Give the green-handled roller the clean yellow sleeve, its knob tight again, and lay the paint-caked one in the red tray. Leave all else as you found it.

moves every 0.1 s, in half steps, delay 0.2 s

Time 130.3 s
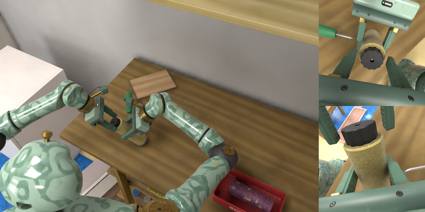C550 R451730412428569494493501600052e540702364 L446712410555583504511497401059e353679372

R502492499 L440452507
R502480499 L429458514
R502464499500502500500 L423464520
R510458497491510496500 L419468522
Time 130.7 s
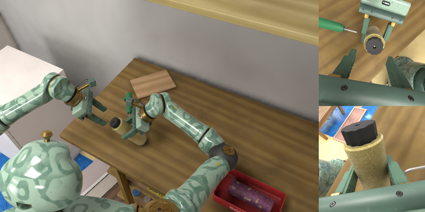C550 R451729412428569494493501600052e540702364 L436702411555583504511498401059e347674370

R525460499477524492500 L419470522
R540466503465540487500 L421470521500500500500
R551474504456554484500 L423472520
R557482502449562484500 L432474518
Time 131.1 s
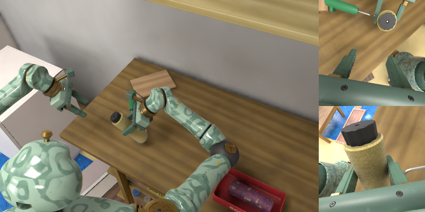C550 R454722412430571494502511599052e541698364 L418695416555583504511498401059e338670366

R559486502449566484500 L450480513
R559488504451568483500 L469488507
R559490504453568482500 L486494502
R559492504456570484500
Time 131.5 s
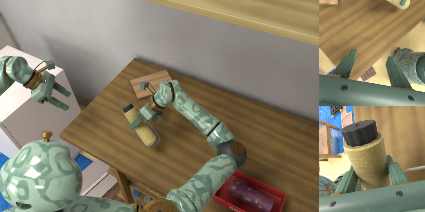C550 R466718413437577497548542577052e546692361 L404689420556583504511497401059e333667362

R559496504458572483500 L499498498
R559500504458572485500
R559506504461574486500
R559510504463576486500
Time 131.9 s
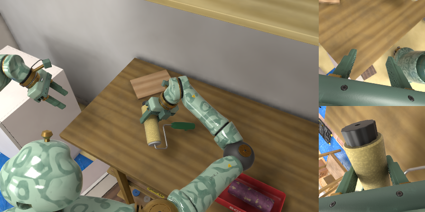C550 R479716414446584501582552523052e550689357 L402689421555583504511497401059e332666362

R559512504463578488500
R560514505465578487500
R559518504468578489500
R557522504470580490500
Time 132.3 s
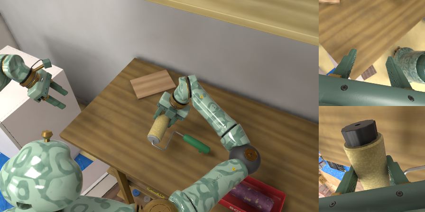C550 R492719415455589504581542458052e553687353 L402689421555583504511497401059e332666362

R559526504472580489500
R559530504474580489500
R559534504476582490500
R557536502479584492500
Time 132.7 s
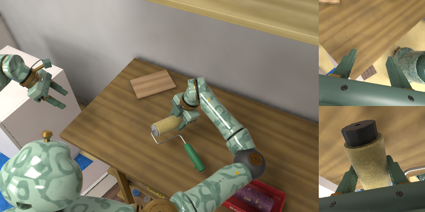C550 R505724416466594507542521412052e556688349 L402689421555583504511497401059e332666362

R559536504481584493500
R555538503484576494500
R544544502489564497500
R530550502493546498500
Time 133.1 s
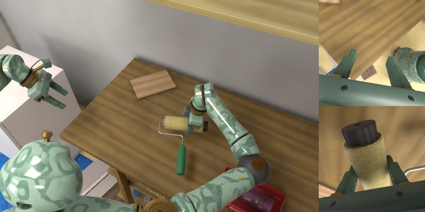C550 R518733417478597510480505402052e558690346 L402689421555583504511497401059e332666362

R515556500496522499500
R503550497
R499532498
R498514499 L499498498
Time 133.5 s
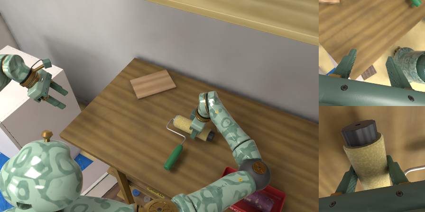C550 R526743418484598511447501415052e559693344 L402689421555583504511497401059e332666362

hold
hold
hold
hold
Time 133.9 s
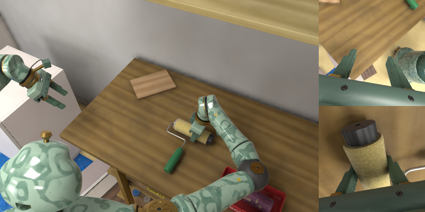C550 R526749418485598510447500415052e558695344 L402689421555583504511497401059e332666362

R500498500500500500500
hold
hold
hold
